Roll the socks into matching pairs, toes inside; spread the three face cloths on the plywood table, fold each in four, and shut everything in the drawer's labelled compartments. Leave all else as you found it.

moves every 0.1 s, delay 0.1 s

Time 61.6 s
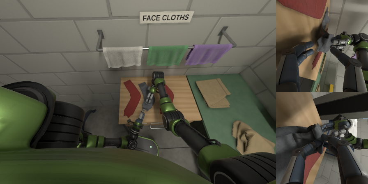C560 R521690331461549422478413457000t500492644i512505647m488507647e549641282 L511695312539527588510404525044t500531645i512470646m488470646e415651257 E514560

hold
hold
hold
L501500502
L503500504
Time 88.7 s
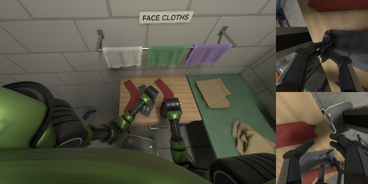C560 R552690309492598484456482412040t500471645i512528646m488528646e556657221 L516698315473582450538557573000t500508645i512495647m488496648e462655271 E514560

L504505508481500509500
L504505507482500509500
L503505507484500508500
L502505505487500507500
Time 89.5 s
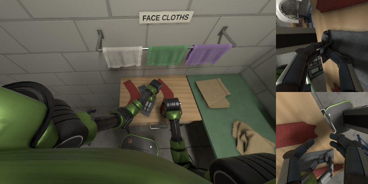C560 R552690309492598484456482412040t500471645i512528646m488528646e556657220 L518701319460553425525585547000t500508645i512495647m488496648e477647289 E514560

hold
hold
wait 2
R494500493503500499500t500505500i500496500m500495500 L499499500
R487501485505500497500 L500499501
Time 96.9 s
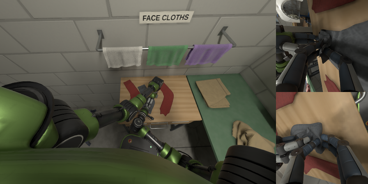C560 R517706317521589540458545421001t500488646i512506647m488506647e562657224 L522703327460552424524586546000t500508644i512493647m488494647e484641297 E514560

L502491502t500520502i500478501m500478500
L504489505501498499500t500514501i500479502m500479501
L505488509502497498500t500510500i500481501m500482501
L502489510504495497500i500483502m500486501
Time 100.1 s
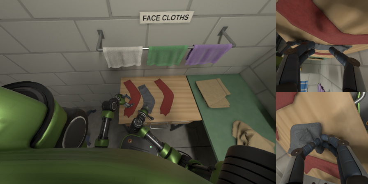C560 R517706317522589540457545422001t500488646i512506647m488506647e562657225 L485692336564574519474498596036t500527645i512474647m488474647e446650223 E514560

hold
hold
hold
R503498496499499500500
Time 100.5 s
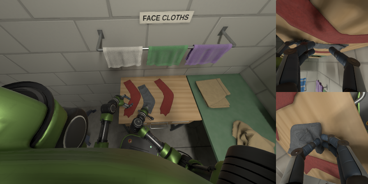C560 R517706317522589540457545422001t500488646i512506647m488506647e562657225 L483692336565572524470496595036t500527645i512474647m488474647e446649220 E514560

R505497492498499501500
R508495489497498501500
R509492488495498502500
R508490491491497504500
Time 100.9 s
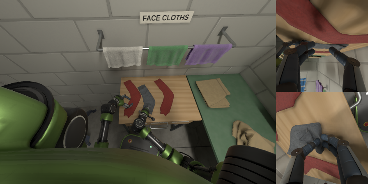C560 R519705315520590538458543420001t500488646i512506647m488506647e564657223 L483692336565572524470496595036t500527645i512474647m488474647e446649220 E514560

R507489494487497506500
R506487498484496507500
R505486499482496508500
R504486500482496508500t500528484
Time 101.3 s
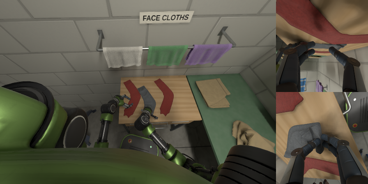C560 R521701313513596525458528413001t500488646i512506647m488506647e565656220 L483692336565572524470496595036t500527645i512474647m488474647e446649220 E514560

R504487501482495508500
R504489503482495508500
R504489505481495507500
R503490508481495507500
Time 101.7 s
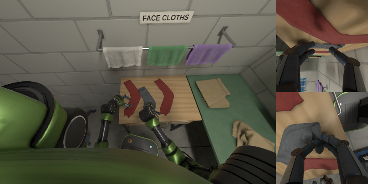C560 R522697313502600504462505408001t500488645i512506647m488506648e561657222 L483692336565572524470496595036t500527645i512474647m488474647e446649220 E514560

R503490510481495506500
R503492511481495506500
R503492512481495506500
R503494513481495507500
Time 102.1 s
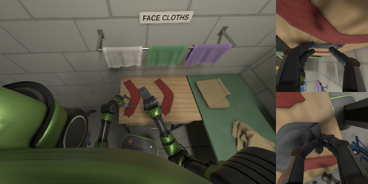C560 R523695316495598482467481407000t500489645i512506647m488506648e555657232 L483692336565572524470496595036t500527645i512474647m488474647e446649220 E514560

R503496513481495507500
R504498514481495506500
R504500514481495505500
R504501514481495504500
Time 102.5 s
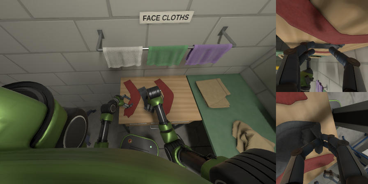C560 R524693320489591460475459412000t500489645i512506647m488507648e551656245 L483692336565572524470496595036t500527645i512474647m488474647e446649220 E514560

R504502514481495504500
R504503514483495504500
R504503513484495504500 L500499499
R504504511487496503500
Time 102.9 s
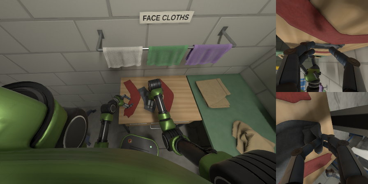C560 R525694324488580441482440422000t500489645i512506647m488507648e549652259 L483692336565572524470496595036t500527645i512474647m488474647e446649219 E514560

R503503508490497502500
R502502504
hold
hold
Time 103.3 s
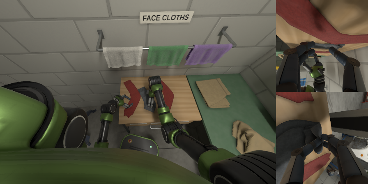C560 R526695326488572432487431429000t500490644i512506647m488507648e548649267 L483692335565572524470496595036t500527645i512474647m488474647e446649219 E514560

hold
hold
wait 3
R500500501498500501500 Lt500505500i500495500m500495500
R501501503497499501500 Lt500513500i500487500m500487500
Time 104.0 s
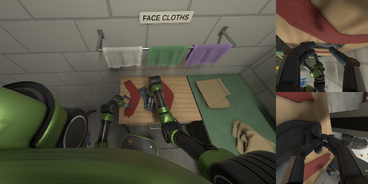C560 R526695327488572432487431429000t500490644i512506647m488507648e548649268 L483692335565572524470496595036t500527645i512474647m488474647e446649219 E514560

R502502506495498501500 Lt500521500i500479500m500479500
R502503507494498501500 Lt500525500i500475500m500475500
R502504508493498501500
R502504509493498501500 Lm500489499
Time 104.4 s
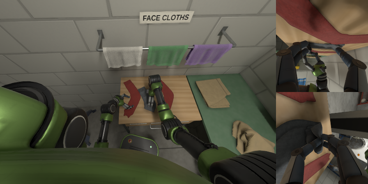C560 R526696329488568427489426433000t500490644i512506647m488507648e547647272 L483692336565572524470496595081t500550646i512452647m488452647e446649219 E514560

R503505508493498502500
R503505508493498502500
R503505507495498501500
R502504507496498501500
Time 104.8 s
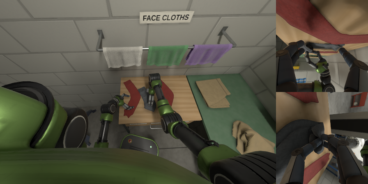C560 R527698331489561421492421440000t500491644i512506647m488507648e547643279 L483692335565572524470496595094t500556646i512445647m488445647e446649219 E514560

R502505507497498500500
R502506507498498500500
R502506506498498500500
R502506505498498500500
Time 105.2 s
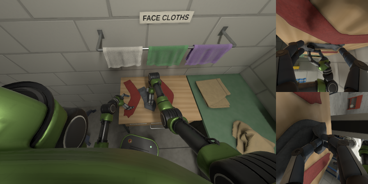C560 R528699334490558419493418442000t500491644i512506647m488507648e546639285 L483692335565572524470496595094t500556646i512445647m488445647e446649219 E514560

R502504504
R501503502499499500500
R501502501
hold
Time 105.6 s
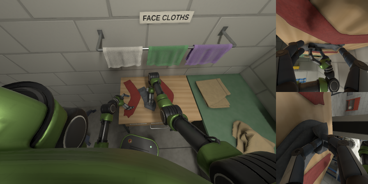C560 R528701335492556418495417444000t500491644i512506647m488507648e546636288 L483692335565572524470496595094t500556646i512445647m488445647e446649219 E514560

hold
hold
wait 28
L503500495502500503500t500494500i500506500m500507500
L506500490504500505500t500488500i500511500m500512500
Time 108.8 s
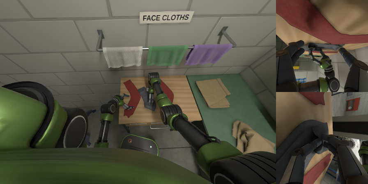C560 R529701336492556417495417444000t500491644i512506647m488507648e546635289 L483692335565572524470496595094t500556646i512445647m488445647e446649219 E514560

L509500483507500509500i500511500m500512500
L512500479509500511500t500489500i500511500m500512500
L514499477510501512500t500488500i500511500m500512500
L516499477510501513500t500488500i500512500m500512500
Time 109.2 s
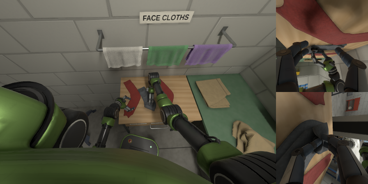C560 R529701336492556417495417444000t500491644i512506647m488507648e546635289 L486693330558576529471486595068t500543646i512458647m488458646e439646214 E514560

L517499479511501513500t500488500i500512500m500512500
L517500481511501513500t500488500i500512500m500512500
L518499484512500513500t500496499i500503499m500503499
L518499486512500513500t500488497i500510498m500509498
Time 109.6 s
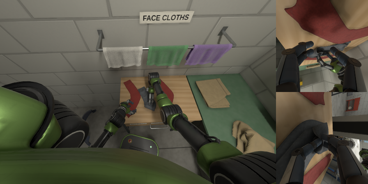C560 R529701336492556417495417444000t500491644i512506647m488507648e546635289 L491693323546580537475471593040t500529646i512471647m488472647e421643216 E514560

L519498489512500513500t500499500i500501500m500501500
L520499491512501512500t500489498i500509499m500508499
L521500493512503511500t500502501i500501501m500500501
L522502495512506510500t500495499i500504499m500503500
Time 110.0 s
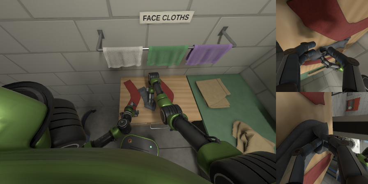C560 R529701336492556417495417444000t500491644i512506647m488507648e546635289 L497694320535580548481456588028t500522644i512477646m488477646e409644231 E514560

L524504496511508510500t500504501i500498500m500498501
L525505496511509509500t500503501i500499500
L526507496511509509500i500498501
L527508497511510509500
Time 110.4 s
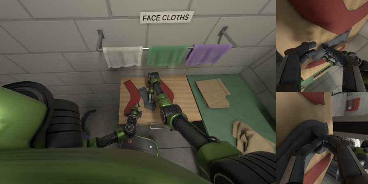C560 R529701336492556418495417444000t500491644i512506647m488507648e546635289 L504695319531578555493444583029t500523645i512477646m488477646e409647242 E514560

L527509497510510509500
L527509498510510509500
L525509498510509509500
L524509498511509509500
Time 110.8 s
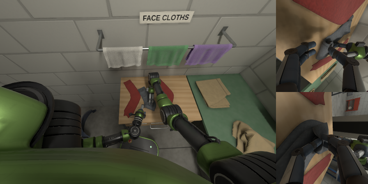C560 R529701336492556417495417444000t500491644i512506647m488507648e546635289 L513698318529573562510433574032t500525645i512476647m488476646e414650248 E514560

L521508498511510509500
L519507498510510509500
L516505500508507506500
L513504502
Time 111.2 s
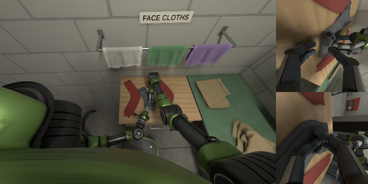C560 R529701336492556418495417444000t500491644i512506647m488507648e546635289 L520700318529568568524426563032t500525645i512476647m488476646e418652251 E514560

L511504505
L509503507
L508503508
L506502508
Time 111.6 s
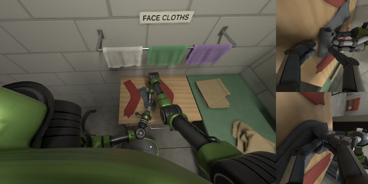C560 R529701336492556417495417444000t500491644i512506647m488507648e546635289 L524702320529566569526425561032t500525645i512476647m488476646e422653252 E514560

L504501508
L503500506
hold
L501500501
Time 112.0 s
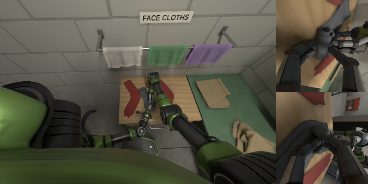C560 R529701336492556417495417444000t500491644i512506647m488507648e546635289 L525702323530566569526425561032t500525645i512476647m488476646e425654251 E514560

hold
hold
L500501500499500501500t500497500i500504500m500503500
R500500499 L501502501t500495500i500505500m500505500
L501502501i500505500
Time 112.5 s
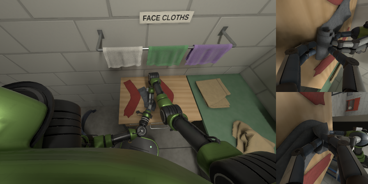C560 R529701336492556417495417444000t500491644i512506647m488507648e546635289 L525703323529567568527426561029t500524645i512477647m488477646e425654251 E514560

R500501499 L501502501t500495500i500505500m500505500
L501502501t500495500i500505500m500505500
R500501499 L501502501t500495500i500505500m500505500
L501503501t500495500i500505500m500505500
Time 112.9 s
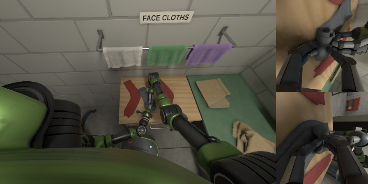C560 R528702336492556417495417444000t500491644i512506647m488507648e546635289 L526703324529567568527426562017t500518645i512483647m488483646e426654251 E514560

L501503501t500495500i500505500m500505500
R500501500 L501503501t500495500i500506500m500505500
L501503501t500494500i500506500m500505500
L501503502t500494500i500506500m500505500
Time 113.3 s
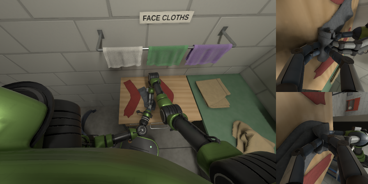C560 R528702336492556417495417444000t500491644i512506647m488507648e546635289 L526704324529567568527426562008t500514646i512488647m488488647e426654251 E514560

R501501499 L501502502t500493499i500506499m500505500
L501502501t500498499i500507499m500506500
Li500508499m500507500
Lm500508499
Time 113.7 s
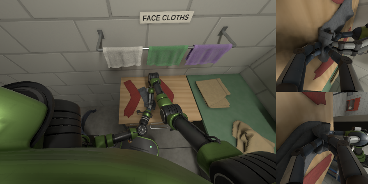C560 R529703336492556418495417444000t500491644i512506647m488507648e546635290 L526705325529567568527426562005t500513647i512491648m488491648e427654251 E514560

Lt500496498m500506498
Lt500485494i500510495m500511495
Lt500475487i500518490m500518490
Lt500468482i500523486m500523486
Lm500523487
Li500523487
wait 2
R500499498t500521488i500481489m500479488
R500498497t500508495i500495495m500494494
R500496497t500491500i500511498m500510498
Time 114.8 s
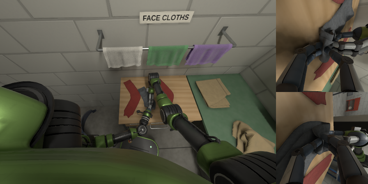C560 R529703336492556418495417444000t500491644i512506647m488507648e546635289 L526705325529567568527426562002t500513646i512494647m488494647e427654251 E514560

R500495498t500485502i500517500m500516499
R500492500t500483503i500518501m500517500
R500491502500501500500t500486502i500512501m500511501
R501489507501502500500t500490501i500504500m500504500
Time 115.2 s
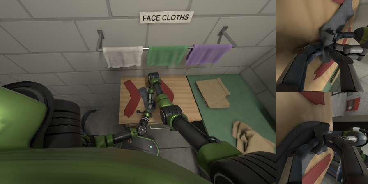C560 R529702335492556418495417444017t500482644i512516646m488516646e546636288 L526705325529567568527426562002t500513646i512494647m488494647e427654251 E514560

R502488511502503500500
R504490511505505501500
R508493508509508502500t500501500
R516496505512510502500t500505500
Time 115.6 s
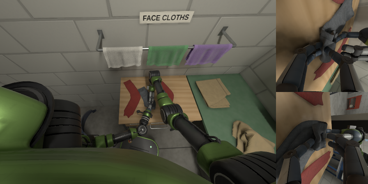C560 R529698339489558419493418443036t500470646i512524647m488523646e547635290 L526705325529567568527426562002t500513646i512494647m488494647e427654251 E514560

R521498503514510502500
R518499501511508502500
R510499500t500502500
hold
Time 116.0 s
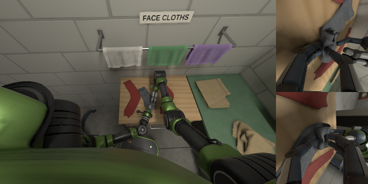C560 R534697340481567429488426434032t500474646i512524647m488523646e551641282 L526705325529567568527426562002t500513646i512494647m488494647e427654251 E514560

hold
hold
hold
R512499499506504500500t500492500i500508500m500508500
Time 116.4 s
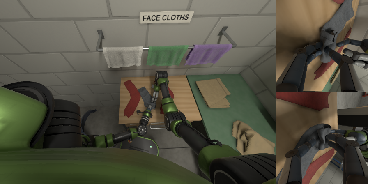C560 R535697341478569432487428431031t500476646i512524647m488523646e552642281 L526705325529567568527426562002t500513646i512494647m488494647e427654251 E514560

R524499500511507501500t500483500i500516500m500517500
R531499499516510502500t500476500i500524500m500524500
R531498499517512502500t500479500i500521500m500521500
R528498498517512500500
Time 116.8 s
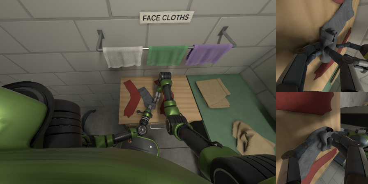C560 R541697341474576440483435426058t500462646i512537647m488537647e555645275 L526705325529567568527426562002t500513646i512494647m488494647e427654251 E514560

R525498498517512498500
R523498497517512497500
R522497495517512497500
R521496494517512497500
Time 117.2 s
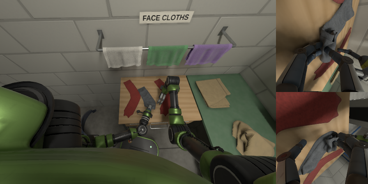C560 R549697341467586461472451417084t500449646i512550647m488550647e557651263 L526705325529567568527426562002t500513646i512494647m488494647e427654251 E514560

R520495493518512497500
R519495492518512497500
R519495492517512497500
R518495491517512497500
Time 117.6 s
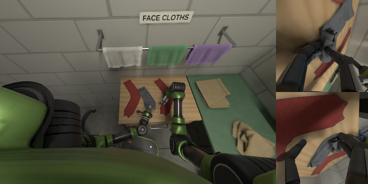C560 R556696340467593484458470414084t500449646i512550647m488550647e558655249 L526705325529567568527426562002t500513646i512494647m488494647e427654251 E514560

R517494490517512497500
R515494489516512497500
R513494489515511497500
R510495491512509498500
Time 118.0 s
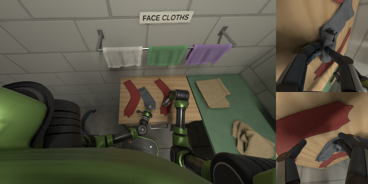C560 R562694337470595507445488417084t500449646i512550647m488550647e556657236 L526705325529567568527426562002t500513646i512494647m488494647e427654251 E514560

R507496493509506498500
R504498496
R502499498503502499500
hold
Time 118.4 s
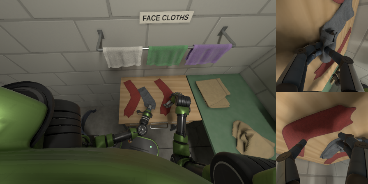C560 R565693336473594520438499421084t500449646i512550647m488550647e555657227 L526705325529567568527426562002t500513646i512494647m488494647e427654251 E514560

hold
hold
L502499494499500500500
L504498489498499501500
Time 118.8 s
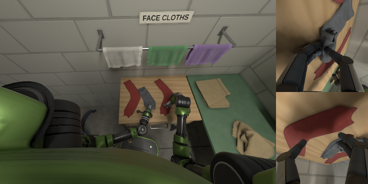C560 R565693336474594521438500422084t500449646i512550647m488550647e555657226 L526705325529567568527426562002t500513646i512494647m488494647e427654251 E514560

L507496483496498501500
L508495479494497502500
L507494481493497502500
L505494485492496502500
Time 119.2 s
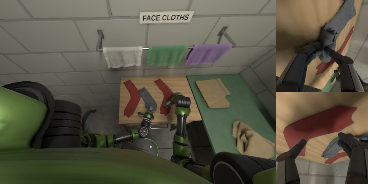C560 R565693335474594521438500422084t500449646i512550647m488550647e555657226 L528704320526571565526429566002t500513646i512494647m488494647e428655253 E514560

L503493492489495503500
L502492498485494504500
L501491502482494505500
L500491504481494505500
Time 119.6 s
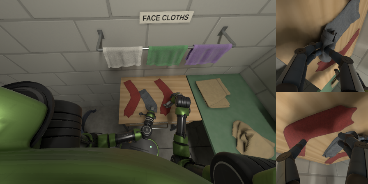C560 R565693336474594521438500422084t500449646i512550647m488550647e555657226 L529703317521578559525438574002t500513646i512494647m488494647e430655254 E514560

L500490505481493505500
L499490506481493505500
L500490507481493505500
L499490507481493505500t500471484
